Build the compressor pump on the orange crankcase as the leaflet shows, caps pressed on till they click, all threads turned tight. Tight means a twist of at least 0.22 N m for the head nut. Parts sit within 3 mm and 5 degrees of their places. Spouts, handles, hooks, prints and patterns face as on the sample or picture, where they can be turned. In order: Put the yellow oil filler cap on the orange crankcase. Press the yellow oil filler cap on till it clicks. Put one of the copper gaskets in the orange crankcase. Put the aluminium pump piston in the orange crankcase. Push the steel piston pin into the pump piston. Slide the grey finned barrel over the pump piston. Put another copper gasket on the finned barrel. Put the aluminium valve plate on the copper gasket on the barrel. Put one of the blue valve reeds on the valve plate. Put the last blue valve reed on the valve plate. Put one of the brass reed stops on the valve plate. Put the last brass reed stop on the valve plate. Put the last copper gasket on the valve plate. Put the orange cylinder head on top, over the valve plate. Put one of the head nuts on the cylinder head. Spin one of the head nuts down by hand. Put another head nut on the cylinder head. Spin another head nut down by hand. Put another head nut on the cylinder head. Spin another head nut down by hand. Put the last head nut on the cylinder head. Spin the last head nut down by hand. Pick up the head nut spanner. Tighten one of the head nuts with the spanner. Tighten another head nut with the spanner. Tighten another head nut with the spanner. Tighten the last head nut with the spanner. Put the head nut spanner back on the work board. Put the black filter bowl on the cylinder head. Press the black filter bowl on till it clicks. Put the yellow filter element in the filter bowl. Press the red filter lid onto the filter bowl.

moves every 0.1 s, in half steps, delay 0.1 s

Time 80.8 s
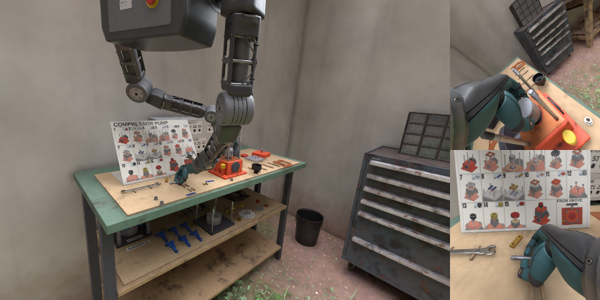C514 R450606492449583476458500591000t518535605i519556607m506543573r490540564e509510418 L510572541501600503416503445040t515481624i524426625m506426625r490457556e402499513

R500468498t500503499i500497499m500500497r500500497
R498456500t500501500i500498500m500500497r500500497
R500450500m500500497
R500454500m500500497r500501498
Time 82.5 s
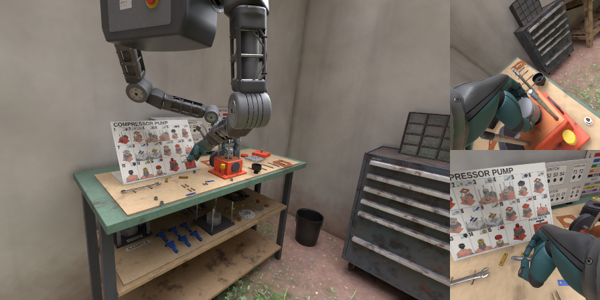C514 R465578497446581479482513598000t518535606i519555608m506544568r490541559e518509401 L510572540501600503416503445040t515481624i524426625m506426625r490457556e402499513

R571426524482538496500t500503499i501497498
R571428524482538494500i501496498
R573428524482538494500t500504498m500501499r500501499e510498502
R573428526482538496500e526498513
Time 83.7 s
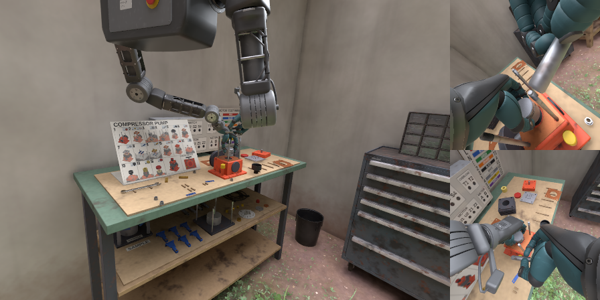C514 R514546514434575501559550563000t518535607i519555608m506544566r490542558e525509408 L510572540501600503416503445040t515481624i524426625m506426625r490457556e402500513

R550566515492524506500m500500501e514496514
R534576511494518504500e498500512
R522584509496514504500i501497498
R522582507496512504500t500503498
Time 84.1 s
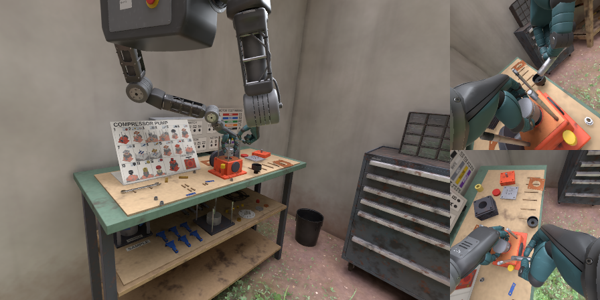C514 R524558518431572508566558548000t517535607i519555609m506544567r490541560e528508411 L510572540501600504416503445040t515481624i524426625m506426625r490457556e402500513

R514574510498510502500t500504498i501496497r500501499e512496518
R508564516498508502500m500500499e519494521
R495546522500506500500t500505498m500500498r500501498e519494527
R479528529500504500500i501495497m500500497r500501498e513494530
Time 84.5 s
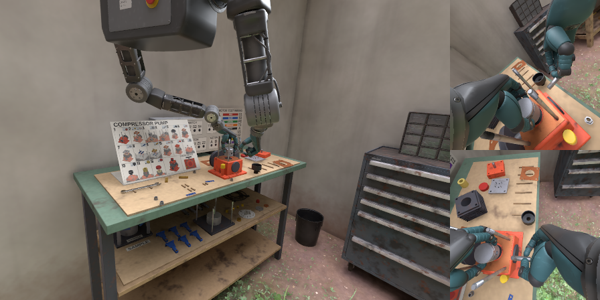C514 R528575521430570512568561541000t517535606i519555608m506544567r490542559e530507417 L510572540501600504416503445040t515481624i524426625m506426625r490457556e402500513

R471514531r500501498e505496530
R475508529t500503498i500497498r500500499e505496528
R479504521t500502499m500500501r500499501e507496522
R488502514m500500502r500499502e512494512
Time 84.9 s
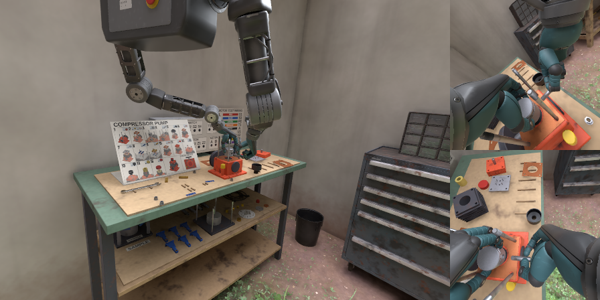C514 R522578527430570513569561540000t517535607i519555608m506544564r490543557e531506422 L510572540501600504416503445040t515481624i524426625m506426625r490457556e402500513

Rm500500503r500499502
Rr500499502
R500500500
hold
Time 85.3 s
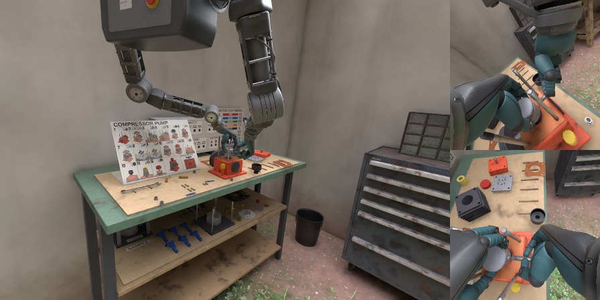C514 R521578528430570513569561540000t517535607i519555608m506544567r490541560e532506423 L510572540501600504416503445040t515481624i524426625m506426625r490457556e402500513

Lt503480496i498512498
R500498502504498504500
R498496504508498506500
R498498504508498506500
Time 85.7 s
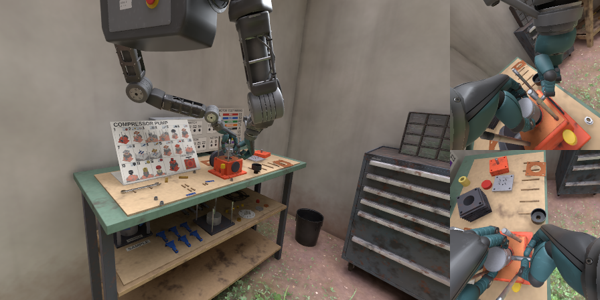C514 R521578528429569514567561542000t517535607i519555608m506544567r490541560e532506423 L510572540501600504416503445040t516481624i524426625m506426625r490457556e402500513

R498498504508498506500
hold
Lt500479496
hold
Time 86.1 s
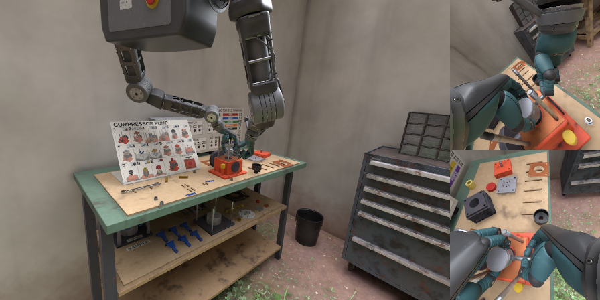C514 R521577529427566516565561545000t517535607i519555608m506544567r490541560e533506422 L510572540501600504416503445040t516481624i523426625m506426625r490457556e402500513

hold
R498500502504500504500
R498500502508502506500
R496500504
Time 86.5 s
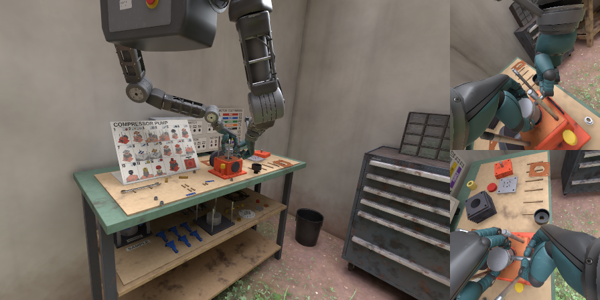C514 R520577529426565517564562546000t517535607i519555608m506544567r490541560e532506422 L510572540501600504416503445040t515481624i523427625m506426625r490457556e402500513

R496500504502500502500
R494500510
R492500508
R490500508
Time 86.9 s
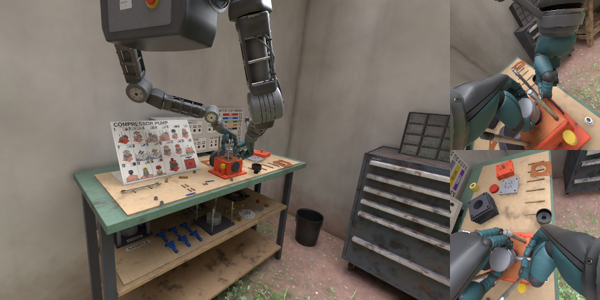C514 R519577531425563518563562547000t517535607i519555608m506544567r490541560e532506422 L510572540501600504416503445040t515481624i523427625m506426625r490457556e402500513

R492500508
R496500506
hold
hold
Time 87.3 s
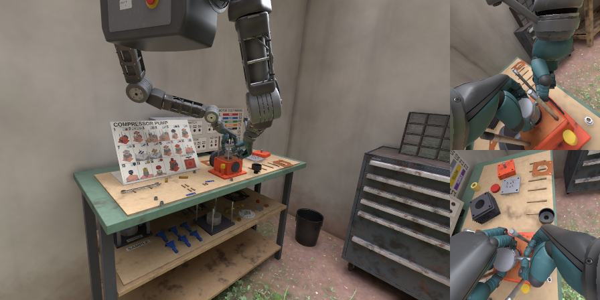C514 R518577532425563518563562547000t517535607i519555608m506544567r490541560e531506423 L510572540501600504416503445040t515481624i523427625m506426625r490457556e402500513

Ri500498499m500500501
Rt500501500i500499500
Rt500499500i500501500m500500499
Rt500496500i500503499m500500499
Ri500504500
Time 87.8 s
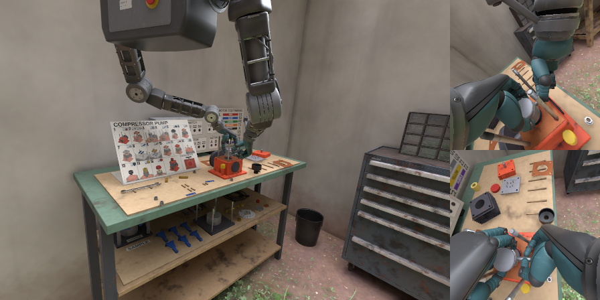C514 R518577532425563518563562547000t517535607i519556608m506544567r490541560e531506423 L510572540501600504416503445040t515481624i523427625m506426625r490457556e402500513

Rt500499500i499505500m500500502r500500501
Rm500500504r500499503
R508500492m500500505r500499504
R516500484m500500502r500500504
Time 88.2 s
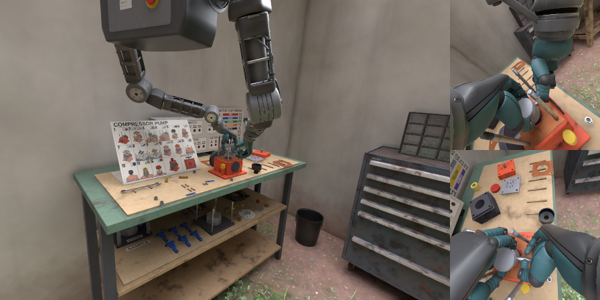C514 R518577532425563518563562547005t517533607i518561608m506544569r490540562e531506423 L510572540501600504416503445040t515481624i523427625m506426625r490457556e402500513

R521500479502500500500m500500502r500500503
R519500480504500500500m500500502
R517500480510502502500
R517500480516504502500m500500502
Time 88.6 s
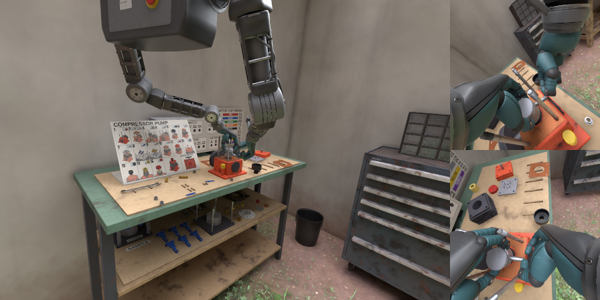C514 R521577528425563519563561548005t517533607i518562608m506544572r490540565e533506420 L510572540501600504416503445040t515481624i523427625m506426625r490457556e402500513

R517502480524506503500
R514500484530506503500
R514500484532508505500
R514500486530508505500
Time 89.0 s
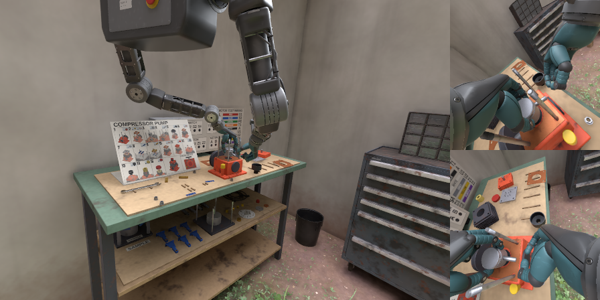C514 R525577525425557533564553556005t517533607i518562608m507544574r490540566e532507409 L510572540501600504416503445040t515481624i523427625m506426625r490457556e402500513

R510500490520506503500
hold
hold
hold
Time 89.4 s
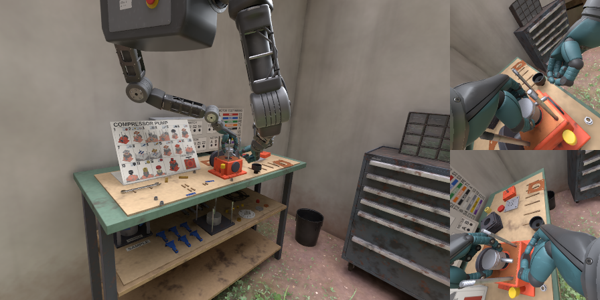C514 R526577523425551542565547560005t517533607i518562608m507544574r490540566e532507406 L510572540501600504416503445040t515481624i523427625m506426625r490457556e402500513

hold
Rt512506502i500505503m499500505r500500502
Rt534521499i496536510m498511532r500499516
Rt545538489i504566501m496554551r497525547
Rt535550475i506566488m497598528r494576547
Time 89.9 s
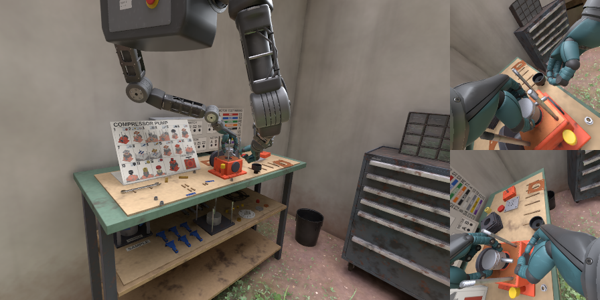C514 R526577523425551542565547559004t532539609i517572614m506544585r490539570e532507406 L510572540501600504416503445040t515481624i523427625m506426625r490457556e402500513

Rt508551468i509544479m500596493r493597517
Rt492537474i507518486r496579483
Rt495516485i504504496m502511492r499528486
Rt496501500i499489511m500492506r500505495
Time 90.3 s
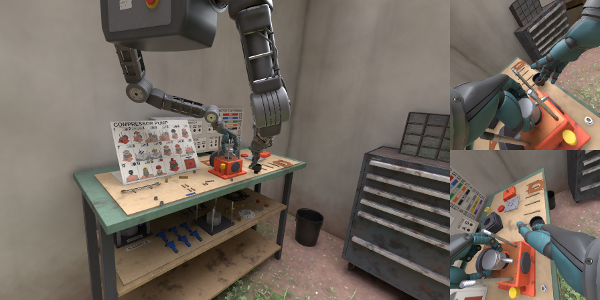C514 R526577523425551542565547559029t562601574i525641599m504650605r483639604e532507406 L510572540501600504416503445040t515481624i523427625m506426625r490457556e402500513

Rt497484511i491461526m499455521r501477513
Rt487471516i490430526m500413501r504429510
Rt476460509i495423513m502410464r507407475
Rt468460496i500450501m503444454r506431449
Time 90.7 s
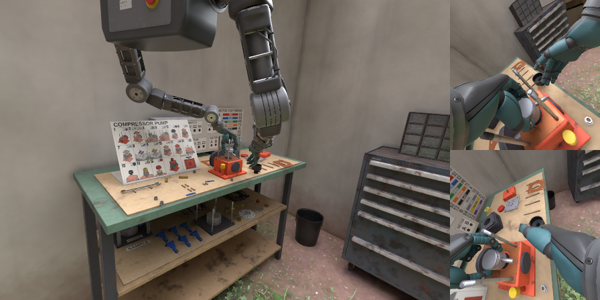C514 R526577523425551542565547559000t555588585i517603625m503599625r484609618e532507406 L510572540501600504416503445040t515481624i523427625m506426625r490457556e402500513

Rt475470493i502476496
Rt486484495i500494499m501497491
Rt496495498i500497499m500499494r500500495
R498500502t497497499i500496499m500500495
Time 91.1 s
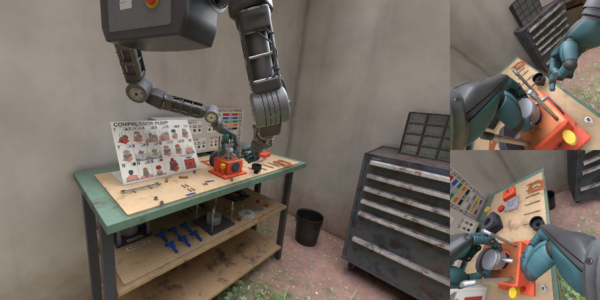C514 R526577523425551542565547559000t524547582i517552625m506543580r490540568e532507406 L510572540501600504416503445040t515481624i523427625m506426625r490457556e402500513

R490502508 L500498502
R480504513i500497499
R478504517i500499500 L500496502
R484502516
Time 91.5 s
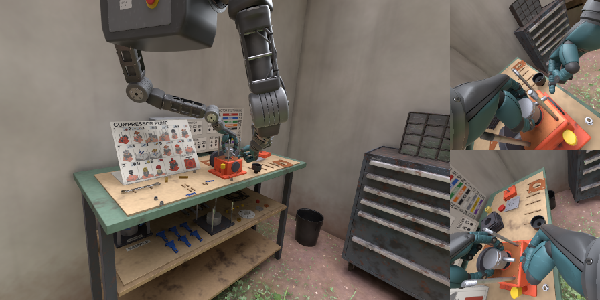C514 R525577525425551542565547559000t521545581i517548624m506543575r490540567e531507407 L510572541501600504416503445040t515481624i523427625m506426625r490457556e402500513

R490498514
R492494514
R492494514
R494494514
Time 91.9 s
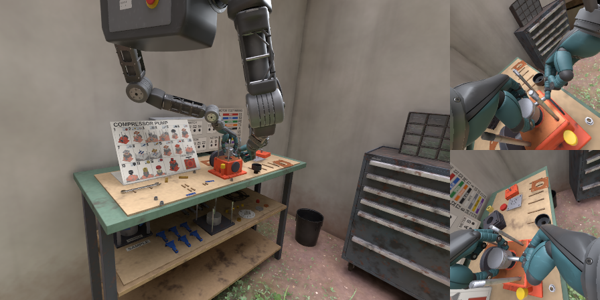C514 R522577527425551541565547559000t521544581i517548625m506543575r490540567e529508409 L510572541501600504416503445040t515481624i523427625m506426625r490457556e402499513

R490494516
R486494518
R479494521
R475494525
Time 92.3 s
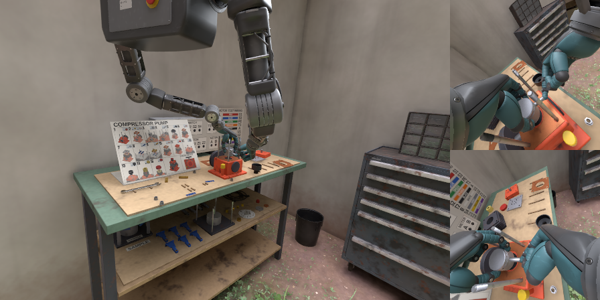C514 R522577528425552541566547559000t521544581i517547624m506543575r490540567e529508411 L510572540501600504416503445040t514481624i523427625m506426625r490457556e402499513

R471492529
R469490533i500502501
L498500504
hold
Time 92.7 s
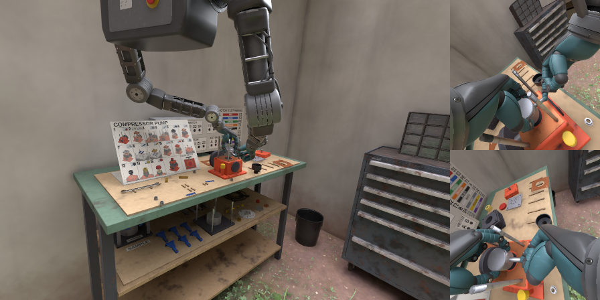C514 R522578529426553541566548558000t521544581i517546624m506543575r490540567e528508412 L510572540501600504417503445040t513482624i523427625m506426625r490457556e402499514

Ri500503501 Li499509498
R471484533
R471484531
R477484523
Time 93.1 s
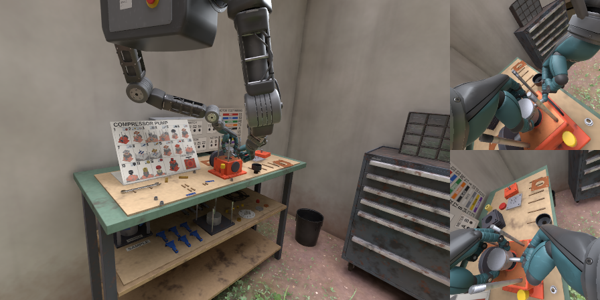C514 R521578529426553540566548558000t521544581i517547624m506543575r490540567e528508412 L510572540501600504417503445040t513482624i523427625m506426625r490457556e402499514

R486484516 Lt505479495
R494486510
R500488502
R506492494
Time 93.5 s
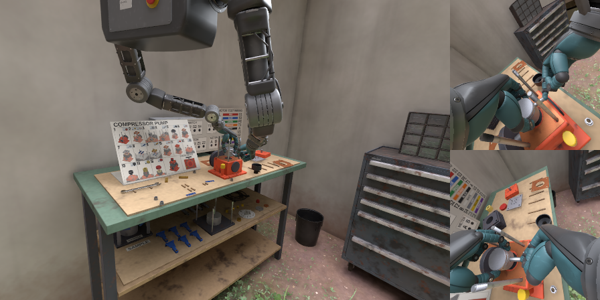C514 R522577528425552541566547559000t521544581i517548625m506543575r490540567e529508411 L510572540501600504417503445040t515482624i523427625m506426625r490457556e402499513

R510496488
R508500488
Ri499500500
Ri500499500
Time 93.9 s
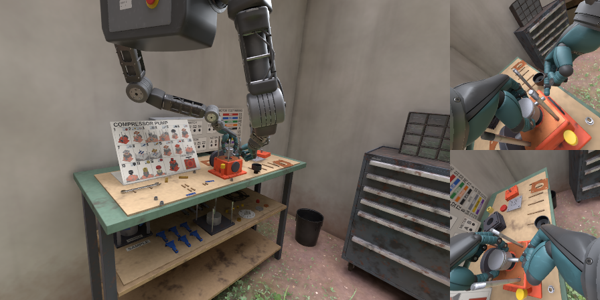C514 R523576526425551541565547559000t521544581i517549625m506543575r490540567e530507408 L510572541501600504417503445040t516481624i524426625m506426625r490457556e402500513

hold
R502502502 Lt500479496i499511498
R498506504 L500498500
R494508508
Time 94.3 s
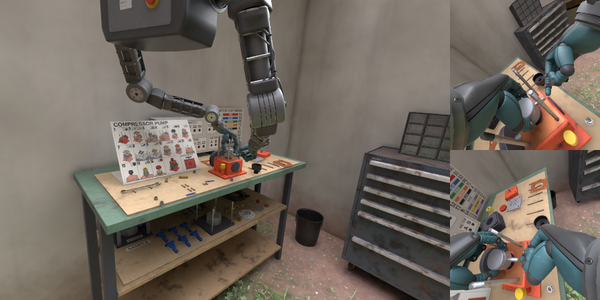C514 R524576527425551542565547559000t521544581i517548625m506543575r490540567e530507408 L510572541501600504416503445040t516481624i524427625m506426625r490457556e402500513

R490506510 L500498500
R492500510
R492498510
R490494512
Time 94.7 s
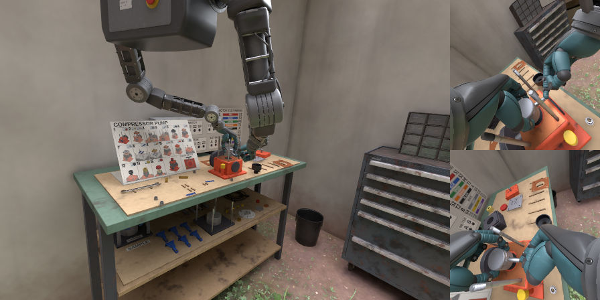C514 R522577528425552541565547559000t521544581i517548625m506543575r490540567e529508410 L510572541501600504416503445040t515481625i524427625m506426625r490457556e402500513

R488494514
R484492518i500499500
R479492521
R475492525i500501500
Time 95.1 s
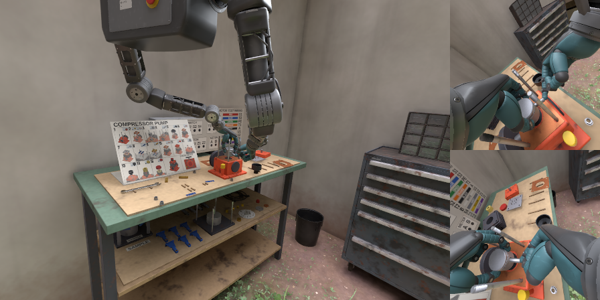C514 R522577529425552541566547559000t521544581i517546624m506543575r490540567e529508411 L510572540501600504416503445040t514481625i524427625m506426625r490457556e402499513

R473490529 Lt504479495
R469488533
hold
Ri499505502
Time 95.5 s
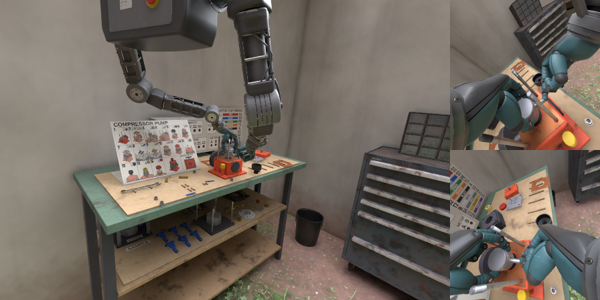C514 R521578529426553541566548558000t521544580i518545623m506543575r490540567e528508412 L510572540501600504417503445040t513482624i524427625m506426625r490457556e402499514

Ri499506502
Ri499504501 Lt506478495
Ri499504501
R475486527i499504501
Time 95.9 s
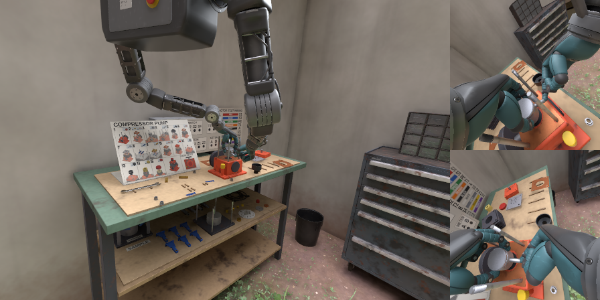C514 R521578529426553541566548558000t521544581i518546624m506543575r490540567e528508412 L510572540501600504417503445040t513481624i524427625m506426625r490457556e402499514

R481486520
R490486512i499505502
R496488504i499505502
R502492496i499505501
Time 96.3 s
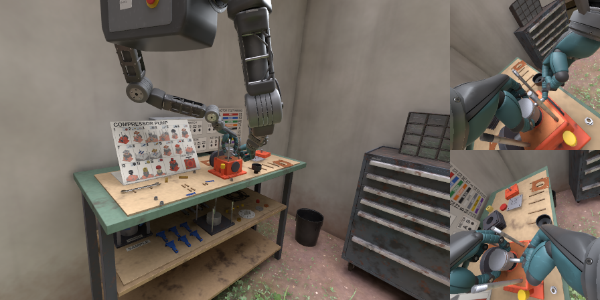C514 R522577529425552541565547559000t521544581i517549625m506543575r490540567e528508411 L510572541501600504416503445040t515481624i524427626m506426625r490457556e402499514

R508496488
R510498488
R508500492i500502501
Ri500501500
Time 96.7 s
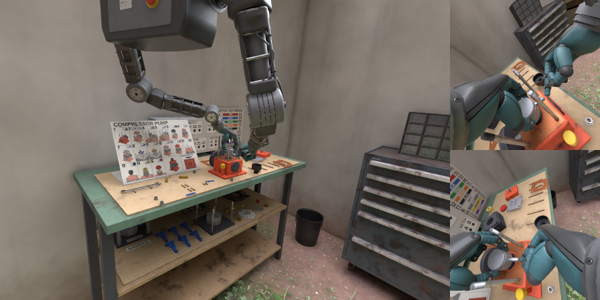C514 R523576527425551541565547559000t521544581i517548625m506543575r490540567e530508408 L510572541501600504417503445040t517481624i524427626m506426625r490457556e402499513

Ri500499500
Lt501479495m500508498
R498502502
R494506508
R490506514
